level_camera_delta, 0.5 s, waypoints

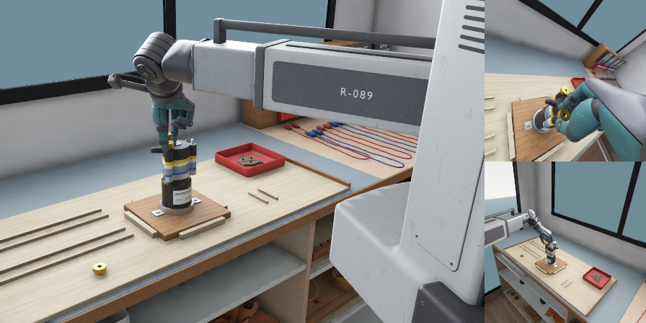R -147 373 1002, -1 100 0, 12 0 99, 16, tips 15 32 122, 24 61 123, 6 64 123, -8 29 65, -17 31 57. Base. Camera 572, 1 38 92, 100 -3 0

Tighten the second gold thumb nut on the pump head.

R501499502501633499485t502514495i499495499m500493498r500500500l501499501 B500500500
